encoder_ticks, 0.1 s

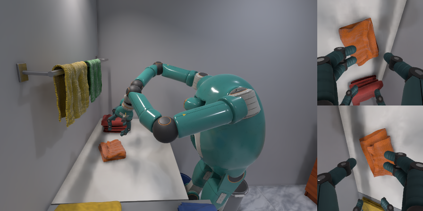R joints 100 59 -93 106 73 -60 -105, 545 -146 948, 42 6 -91, -91 0 -42, 51, tips 0 -35 146, 12 33 147, -12 33 147. L joints 78 30 -53 92 -125 89 69, 546 -4 951, 37 -15 -92, 93 3 37, 50, tips 0 34 146, 12 -33 147, -12 -33 147. Torso joints 477. Base. Camera 439 855 1356, -12 -95 -29, -99 10 6
3190,2720,990,3253,2881,1361,849,51,0,-35,146,12,33,147,-12,33,147,2933,2385,1448,3093,631,3058,2831,50,0,34,146,12,-33,147,-12,-33,147,477,0,0,2048

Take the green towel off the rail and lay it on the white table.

3199,2738,996,3274,2881,1355,854,48,0,-33,146,12,31,147,-12,31,147,2935,2396,1455,3117,633,3064,2836,48,0,32,146,12,-31,147,-12,-31,147,477,0,0,2048
